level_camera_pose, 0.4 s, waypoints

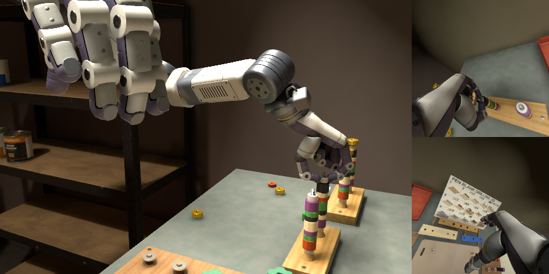R -74 32 258, 0 100 0, 69 0 -72, 96, tips 15 -12 123, 21 106 124, 4 106 125, -13 107 122, -28 104 102. L 213 263 665, 0 100 -3, -99 0 -17, 5, tips 18 -33 106, 19 -60 108, 7 -45 62, -10 -42 56, -22 -42 51. Camera 387, 0 25 97, 100 0 0
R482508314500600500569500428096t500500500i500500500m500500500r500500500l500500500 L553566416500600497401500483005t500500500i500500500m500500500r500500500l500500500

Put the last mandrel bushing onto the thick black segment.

R481508314500600500569500427096 L553566416500600498401500483017t499511500i499488499m500501503r500501502l501501500
